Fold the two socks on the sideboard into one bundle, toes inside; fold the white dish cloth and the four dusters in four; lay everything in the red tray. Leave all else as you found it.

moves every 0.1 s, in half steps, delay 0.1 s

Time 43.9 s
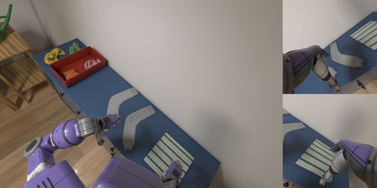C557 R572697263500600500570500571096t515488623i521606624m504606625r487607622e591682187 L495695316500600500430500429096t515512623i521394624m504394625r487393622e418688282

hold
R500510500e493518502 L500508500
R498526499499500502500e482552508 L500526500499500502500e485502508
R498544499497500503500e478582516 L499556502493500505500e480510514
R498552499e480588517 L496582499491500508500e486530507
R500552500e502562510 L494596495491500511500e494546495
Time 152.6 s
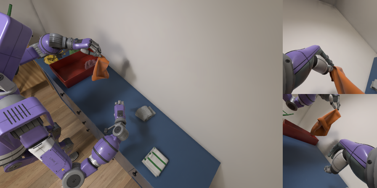C557 R501714356495582557493443582034t515522625i521571625m504572625r487572622e458701257 L468646405576565501435576499000t514457623i522447626m504458622r488453622e366681437

hold
hold
hold
hold
hold
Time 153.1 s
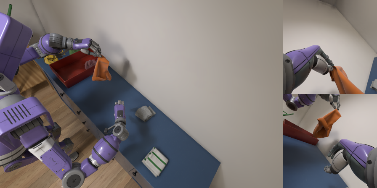C557 R501714356495582557493443582034t515522625i521571625m504572625r487572622e458701257 L468646405576565501435576499000t514457623i522447626m504458622r488453622e366681437

hold
hold
hold
hold
hold
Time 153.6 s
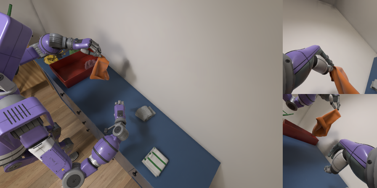C557 R501714356495582557493443582034t515522625i521571625m504572625r487572622e458701257 L468646405576565501435576499000t514457623i522447626m504458622r488453622e366681437

hold
hold
hold
hold
hold
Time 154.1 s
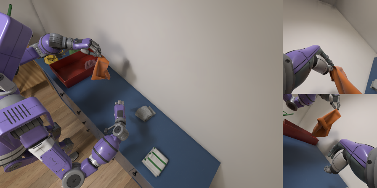C557 R501714356495582557493443582034t515522625i521571625m504572625r487572622e458701257 L468646405576565501435576499000t514457623i522447626m504458622r488453622e366681437

hold
hold
hold
hold
hold
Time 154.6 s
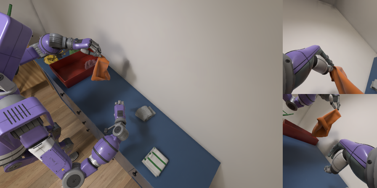C557 R501714356495582557493443582034t515522625i521571625m504572625r487572622e458701257 L468646405576565501435576499000t514457623i522447626m504458622r488453622e366681437

hold
hold
hold
hold
hold
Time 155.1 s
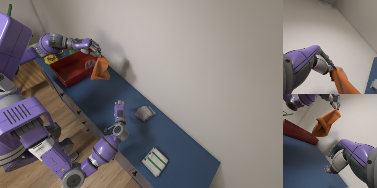C557 R501714356495582557493443582034t515522625i521571625m504572625r487572622e458701257 L468646405576565501435576499000t514457623i522447626m504458622r488453622e366681437

hold
hold
hold
hold
hold
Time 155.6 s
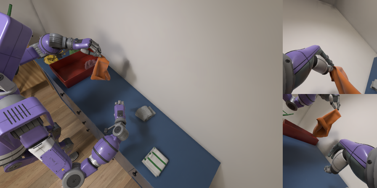C557 R501714356495582557493443582034t515522625i521571625m504572625r487572622e458701257 L468646405576565501435576499000t514457623i522447626m504458622r488453622e366681437

hold
hold
hold
hold
hold
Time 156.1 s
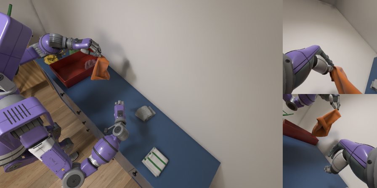C557 R501714356495582557493443582034t515522625i521571625m504572625r487572622e458701257 L468646405576565501435576499000t514457623i522447626m504458622r488453622e366681437

hold
hold
hold
hold
hold
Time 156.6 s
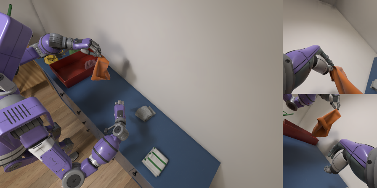C557 R501714356495582557493443582034t515522625i521571625m504572625r487572622e458701257 L468646405576565501435576499000t514457623i522447626m504458622r488453622e366681437

hold
hold
hold
hold
hold
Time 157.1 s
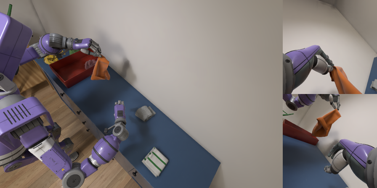C557 R501714356495582557493443582034t515522625i521571625m504572625r487572622e458701257 L468646405576565501435576499000t514457623i522447626m504458622r488453622e366681437

hold
hold
hold
hold
hold
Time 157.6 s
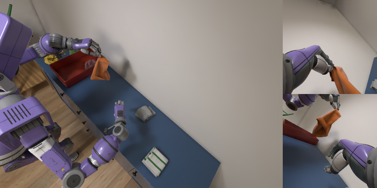C557 R501714356495582557493443582034t515522625i521571625m504572625r487572622e458701257 L468646405576565501435576499000t514457623i522447626m504458622r488453622e366681437

hold
R501500498 L499504502
R510496485497502500500 L495524506
R521492473496504499500 L491548511500500503500
R523490470494504500500 L488558514499500504500e463526503
R525490468494504500500 L487558512499502504500
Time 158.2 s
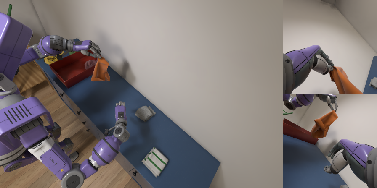C557 R503713353496583556494444583034t515522625i521571625m504572625r487572622e458699256 L467652407576565501435576499000t514457623i522447626m504458622r488453622e363684437

R528490468493504499500 L487558512500502506500
R526492470493504499500 L490560512500500506500
R526490470493506499500e506476487 L488560514499500504500
R525490468493506499500 L487558512499500504500
R523490470493504499500 L487558512500500506500
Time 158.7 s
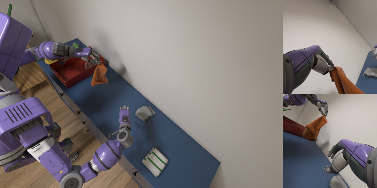C557 R511710344498586551497449586034t515522625i521571625m504572625r487572622e460694253 L464668410573569500431573500000t514457623i522447626m504458622r488453622e353691436

R525490468493504502500 L491558511500500506500
R525492468494506500500 L504550495500500506500
R522492469494508500500 L518542479499500507500
R522492469494508500500 L526538470501500508500
R522494469494508500500 L526536470501500508500
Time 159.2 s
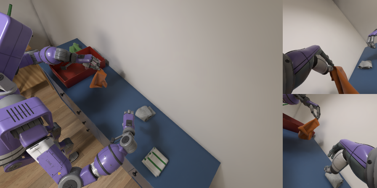C557 R517708335501589546502454589034t515522625i521571625m504572625r487572622e460691251 L464682410569572500428569500000t514457623i522447626m504458622r488453622e350698434

R522494469496506499500 L525536471501500508500
R521492470496506499500 L525536471499498507500
R515494476494504500500 L525534468500498506500
R513498482494502500500 L525532468500500506500
R512500486496500502500 L523530470500500506500
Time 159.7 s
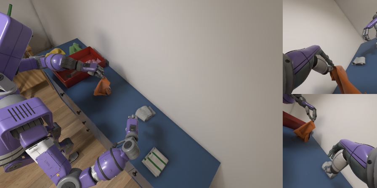C557 R523706327503591541507459591034t515522625i521571625m504572625r487572622e461688250 L471693401563577500423563499000t514457623i522447626m504458622r488453622e360704427

R512500486496500502500 L525532468499500507500
R512500486494500500500 L525532468499500507500e529506482
R512500486496500499500 L526532470500500506500
R512500486496500499500 L525530471500500506500
R512500486494500500500 L525532468499500507500
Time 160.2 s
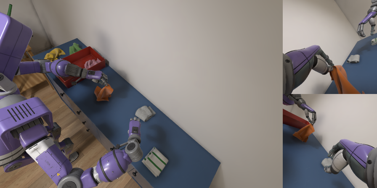C557 R526706323503593538508462592034t515522625i521571625m504572625r487572622e462685250 L478702393559581500419559499000t514457623i522447626m504458622r488453622e368706421

R512500486494500500500 L525530468500500506500
R510498488 L523530470500500506500
R507498492497500500500 L523532470499500507500
L523538470501500508500
L524538473502500507500
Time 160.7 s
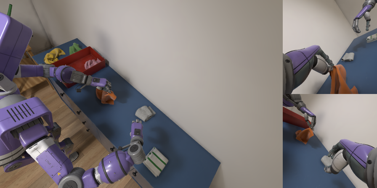C557 R529706320503594534508466594034t515522625i521571625m504572625r487572622e464683250 L484710385554584500416554499000t514457623i522447626m504458622r488453622e374709416

L525538471500500506500
L523538470499500507500
L522538471499500507500t505468483i496525488m501505498
L522536471501500508500
L523538470501500508500m501505497
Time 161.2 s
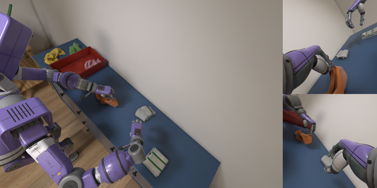C557 R529706320503594534508466594034t515522625i521571625m504572625r487572622e464683250 L490721377548588500412548499000t515457623i522447626m504458623r488453622e380711408

L525536471500500506500m500506496e524496476
L522536471500500506500e524488484
L517532478500500506500e522482496
L512528484500500506500e520480501
L510524488500500506500e519478503
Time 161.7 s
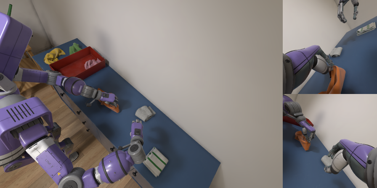C557 R529706320503594534508466594034t515522625i521571625m504572625r487572622e464683250 L496732369541591500409541500000t515456624i523447627m504459622r488453622e388707403

L512524486498500506500e520478501
L510524485498500506500e521478500
L510526485500500506500e521478497
L510524485500500506500e522478496
L510522488500500506500e521478494
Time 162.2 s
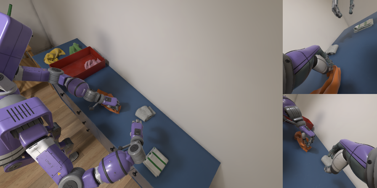C557 R529706320503594534508466594034t515522625i521571625m504572625r487572622e464683250 L499738365536593500407536499000t515456624i523447627m504459622r488453622e393701402

L507514492e512486495
hold
L500502500
hold
Lt504469483m501504497
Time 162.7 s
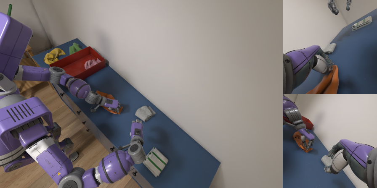C557 R528706320503594534508466594034t515522625i521571625m504572625r487572622e464683250 L500741364534594500406534499000t515456624i523447627m504459622r488453622e395700402

L500498500t503480491i497516493m500498500r499495500
L500496500t501503499i498497499m499484503r500489500
L499494502t500519501i499487499m499478503r499481500
L500494500t500522502i499484500m500477503r500486500
L500496500t500521501i499485498m501483501r501491500
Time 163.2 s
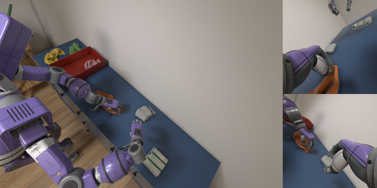C557 R529706320503594534508466594034t515522625i521571625m504572625r487572622e464683250 L500740364534594500406534499009t515465624i522439626m503442625r487438622e395700402

L500496500t500507500i499494499m500492500r501494500e506486508
L500496500m500497500e506480511
L500496500t500498500i500502500e505484507
L500496500
hold
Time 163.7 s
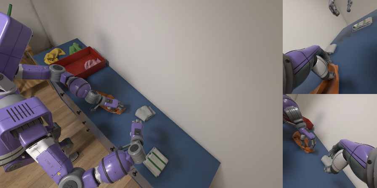C557 R529706320503594534507466594034t515522625i521571625m504572625r487572622e464683250 L500739364535594500406535499031t515477624i521430625m504431625r488430622e396696404

hold
L500498500
L500484500500498503500
L500468500499496504500
L501460498499496504500
L501460498500496506500
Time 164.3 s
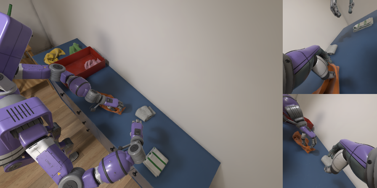C557 R529706320503594534508466594034t515522625i521571625m504572625r487572622e464683250 L500734364533595501405533498030t515476624i521431625m504431625r488430622e398693404

L500460500500496506500
R499502502 L499462504499494504500e512462513
R494504513497504500500e498496496 L483468525500492506500e501456533
R491506526494506500500e498492493 L465476549499488507500e483468547
R487504534493508502500 L458480561498488509500
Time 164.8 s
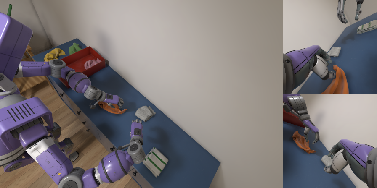C557 R528707321503594533509467594034t515522625i521571625m504572625r487572622e463683250 L498725366528596502404528493030t515476624i521431625m504431625r488430622e399686408

R487508534493508502500 L456482563496488510500
R488508532493508502500 L457482558498488511500
R489508531492508501500 L458480561499486510500
R487506531492508501500 L458480561499486510500e469480539
R485506532494508500500 L456480563498488511500e466478539
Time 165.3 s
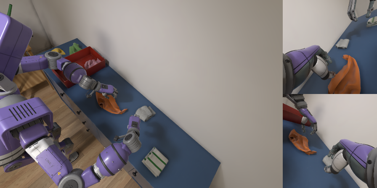C557 R524709330504597525517475595034t515522625i521571625m504572625r487572622e465679250 L485720384519598503404519479030t515476624i521431625m504431625r488430622e389681422

R488506532494508500500 L458480561496488510500e467478535
R488508532493508502500 L458482561498486509500e464484532
R488508532493506502500 L459482560499486510500e465496525
R488508532492508501500 L459482560499488510500e465496525
R488506535492508501500 L457488558498486509500e464492527
